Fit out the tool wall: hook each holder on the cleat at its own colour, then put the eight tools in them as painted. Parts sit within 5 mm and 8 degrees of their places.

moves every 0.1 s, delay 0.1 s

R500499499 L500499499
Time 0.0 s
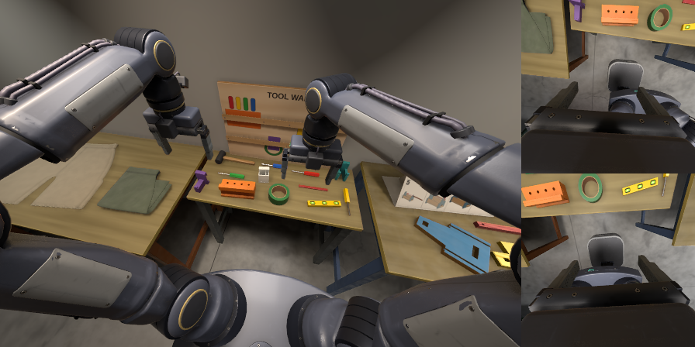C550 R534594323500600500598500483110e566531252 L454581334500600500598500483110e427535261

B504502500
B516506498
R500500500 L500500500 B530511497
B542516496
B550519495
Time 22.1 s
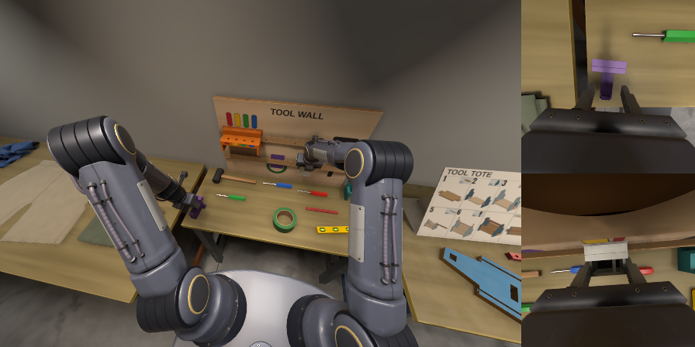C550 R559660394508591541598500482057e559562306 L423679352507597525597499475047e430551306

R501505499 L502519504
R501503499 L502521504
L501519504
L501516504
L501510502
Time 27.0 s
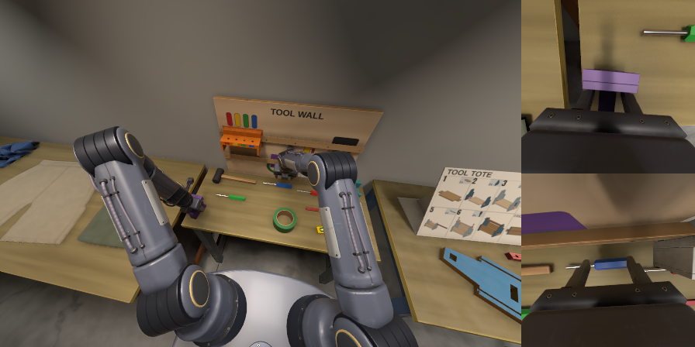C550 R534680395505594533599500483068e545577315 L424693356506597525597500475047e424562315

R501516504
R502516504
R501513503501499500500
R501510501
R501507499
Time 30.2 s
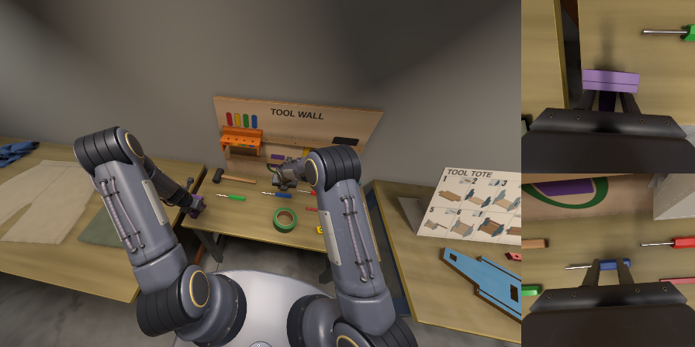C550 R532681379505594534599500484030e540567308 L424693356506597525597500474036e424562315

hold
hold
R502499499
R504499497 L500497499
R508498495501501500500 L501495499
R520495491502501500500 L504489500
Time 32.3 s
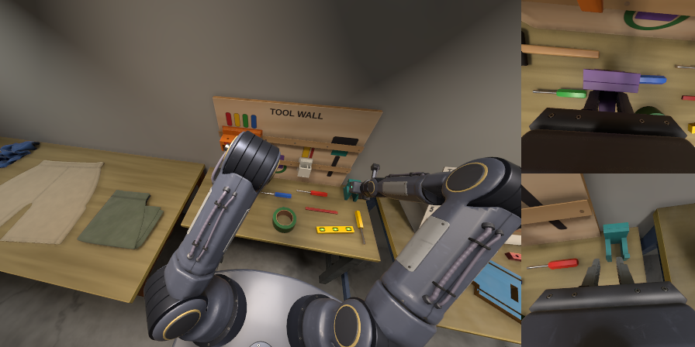C550 R616670367512583555598500478030e599559286 L503667380505597525598500480027e499560305

R505507503 L537492519500499500500
R500503502 L523496519
L510500517
L504501514501500499500
L500501508
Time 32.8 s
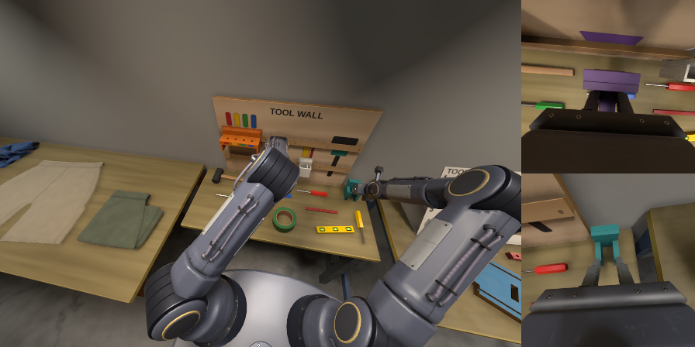C550 R620673368512582556598500478030e603564287 L521664390504597525598501482027e508570307

L500499503
hold
hold
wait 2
L498499500
R498499499 L497499500
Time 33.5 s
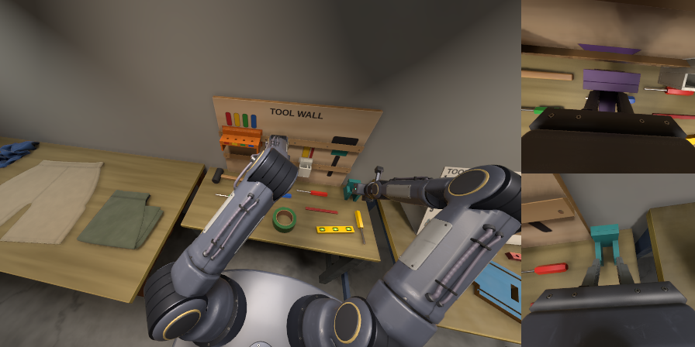C550 R620673368512582556598500478030e603564287 L522664393505597525598500482027e508572309

R497499499
hold
hold
hold
R499500500501500500540 L499499502
R499500500501500500540 L498499505
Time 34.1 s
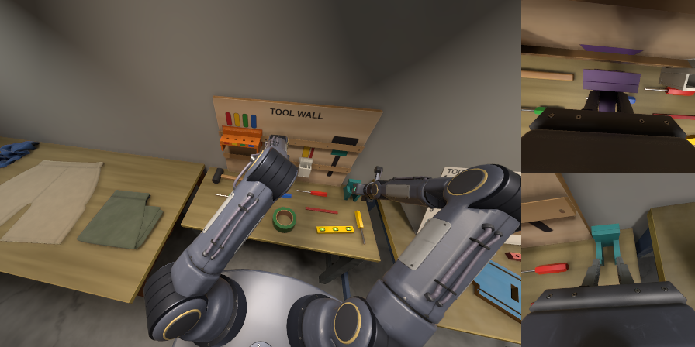C550 R620673368512582556598500478030e603563287 L522664393505597525598500482027e507572309

R499501501500500500540 L499500509
R499501502500500499540 L500500511
R500503503500500499535 L501502510
R500503503 L500504506
R499502502 L500506503
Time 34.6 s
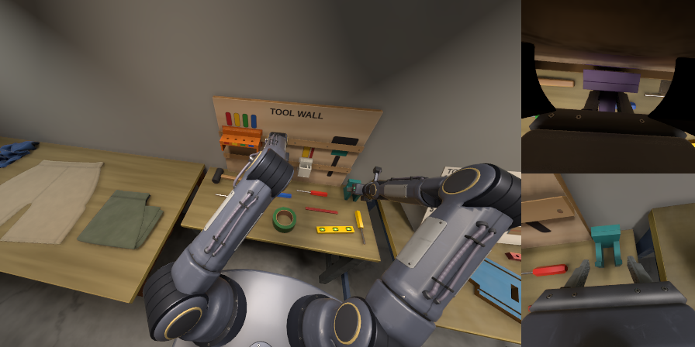C550 R620675369513582556598500478070e602565289 L522665398505597525598500482027e507576312

R499502502 L499507501
R499503503 L499505500
R500505504 L499502499
R500508507 L499501499
R501513510
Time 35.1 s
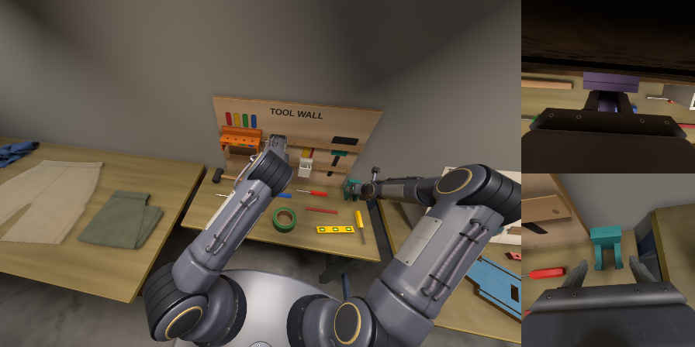C550 R621678371513582556598500478078e603567291 L522669399505597525598500482027e507578314

R502519513
R503523515
R502520514
R502515510
R501508505
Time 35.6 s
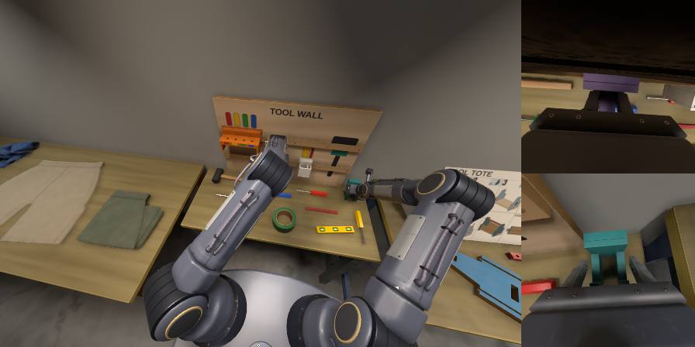C550 R622689379512582556598500478078e604578298 L522669399505597525598500482027e507578314

R500503502
R499500501
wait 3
R499499499500500500460 L499499499500500500512
R499499499500500500460
R499498499500500500460
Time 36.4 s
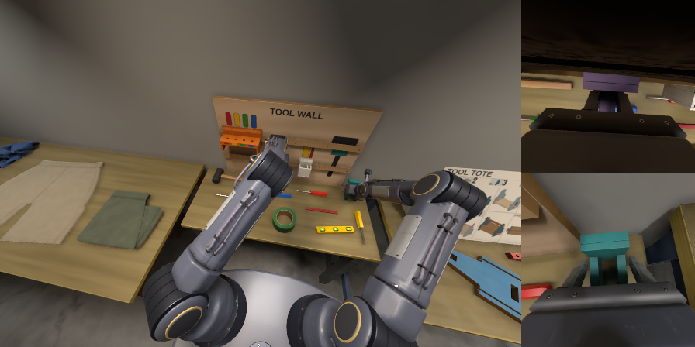C550 R623691380513582556598500478078e604581299 L522669399504597525598500482027e507578314

hold
R499499499500500500460
R499499499500500500460
R499499499500500500490
R499499499500500500490
R499498499500500500490 L499499499
R499497500 L499498499
R498492499 L499494498
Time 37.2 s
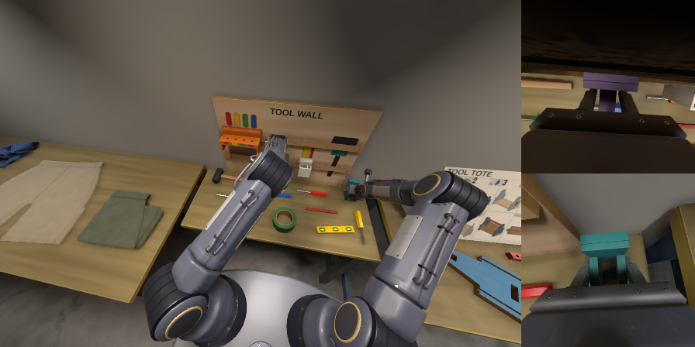C550 R623690380512582556598500478057e605581299 L522669399504597525598500482039e507578314

R497484497 L498488496
R492473493 L497482493
R485464488500499499500 L496475488
R478455487 L496472483e501480483
R472449488500499500500 L496475480e502480481
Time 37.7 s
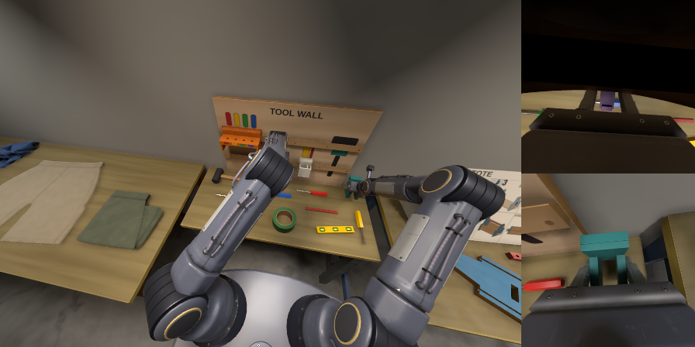C550 R619680377513582556598500479057e601571295 L521661396505597525598500482039e506572310

R468445492 L496482482
R466442496500499500500 L496489487
R465442499500499500500e481469474 L497495493
R466442500500499500500e485474473
R469446501500499500500e486479477
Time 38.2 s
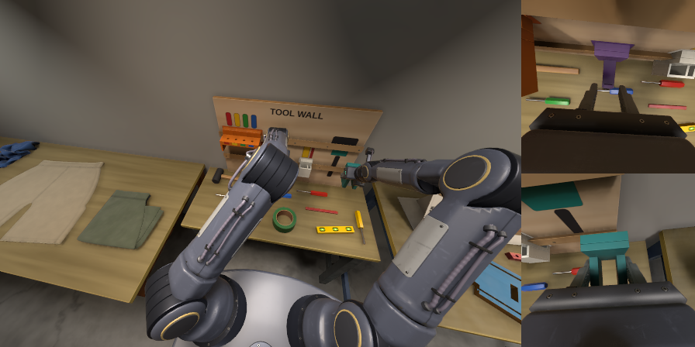C550 R603651374512582557598500480057e589550283 L520653389505597526598500482039e506564303

R471450503500498500500e487484481
R478462506
R488478511
R495490513
R499498513
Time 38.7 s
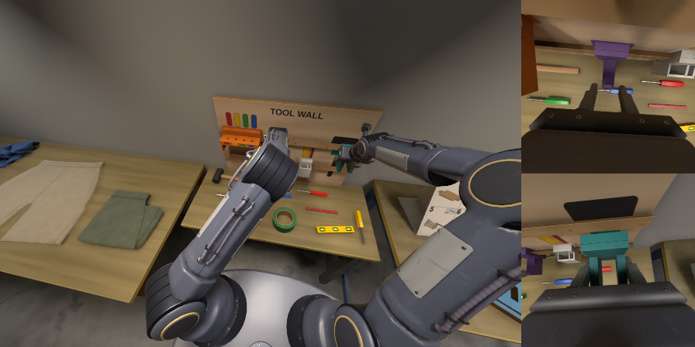C550 R591628377511582557598500482057e583543275 L520653389504597525598500482039e506564303

R501500510
R501500505
R500499501
hold
hold
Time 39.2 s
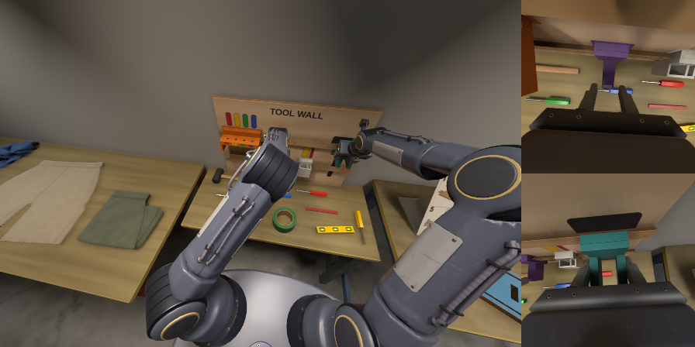C550 R591628382510582557598500482057e583544278 L520653389504597525598500482039e506564303

hold
R499499502
R500498505
R501499509500500501500
R502500511
R501501510
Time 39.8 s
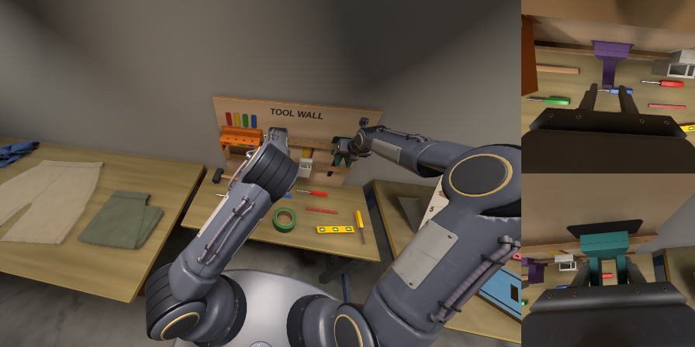C550 R591628385510582556598501482057e583546280 L520653389504597525598500482039e506564303

R500503507
R500506503
R500507501
R499505500
R499502499
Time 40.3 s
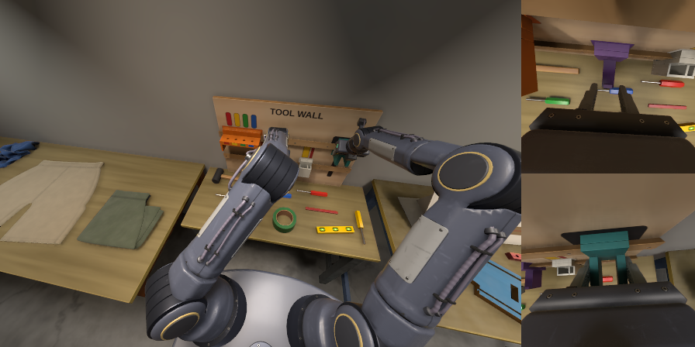C550 R592632388510582557598501482057e584548284 L520653389504597525598500482039e506564303

R499500499
hold
hold
hold
R499499499500500500511 L499499499500500499503
hold
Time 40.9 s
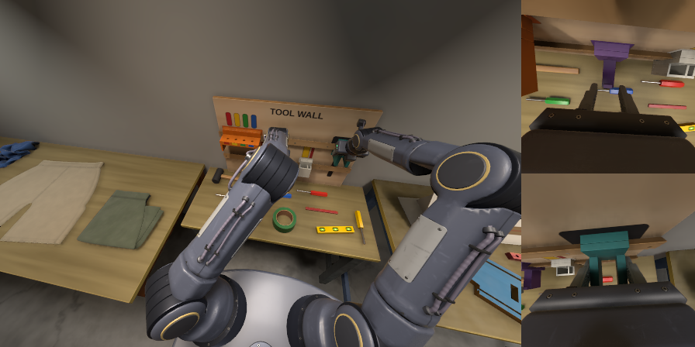C550 R592632388510582557598501482057e584549285 L520653389505597525598500482039e506564303

hold
hold
hold
hold
L499500497500500501500
R499498498 L500501494500502501500
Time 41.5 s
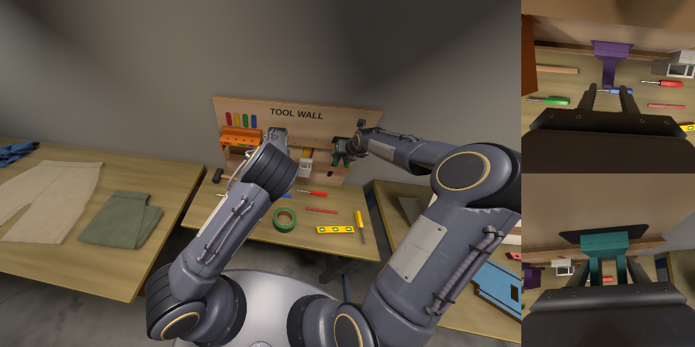C550 R592632388510582557598501482068e584549285 L520653389505597525598499482042e506564303

R498494496 L501503486499507502500
R497490493 L502506475497513505500
R497485487 L503510468495520508500
R496480481 L506513467493525509500
R494480472500501500500 L508514471492528510500
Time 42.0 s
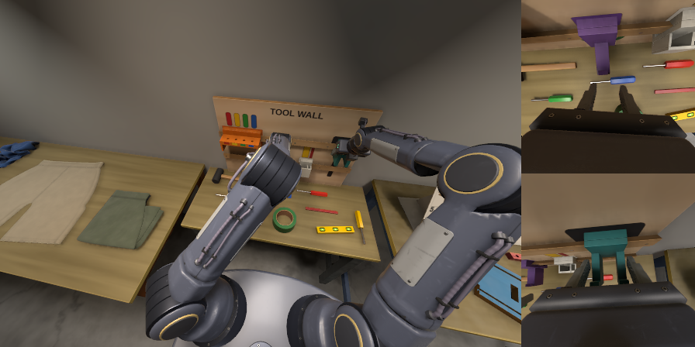C550 R591629385510582557598501482068e583546281 L522656379502598520593506463042e507561299

R490486462499502501500 L510515476492529511500e510510500
R486500454498504502500 L511515481492530511500e512514502
R483516450497507503500 L511515484492530511500e511515504
R480528449496509504500 L510514489492528510500e510517506
R478536447495509505500 L511515492492529511500
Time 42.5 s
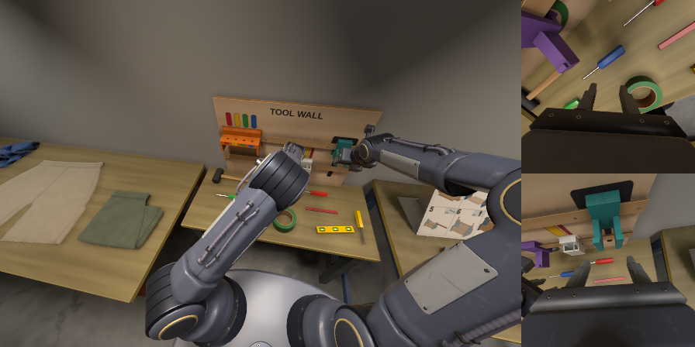C550 R586626365511583554597503476068e581538265 L527665367489599508558513419042e511566299

R478539447495510505500 L513515499492530511500
R479538449495510505500 L514515507493529510500
R480534454495509505500 L512515514493527509500
R482529460496508504500 L512515520494523508500
R487521471497506503500 L508515520496517506500
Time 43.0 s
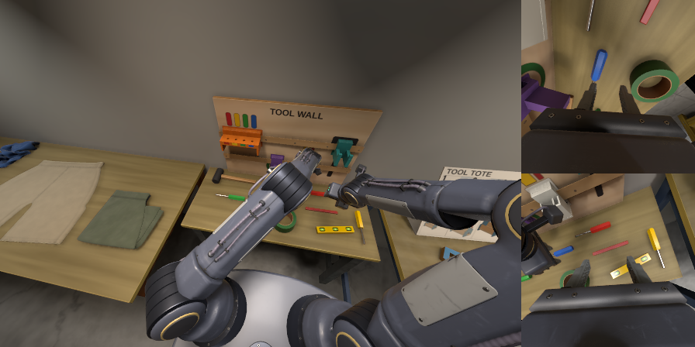C550 R575646337512589545591509459068e573534261 L534673369472596504504505400042e516581306

R492512482498504502500 L503515513498511504500
R496505492 L500511507499505501500
L498506502
L498502501
L499500499501500500500
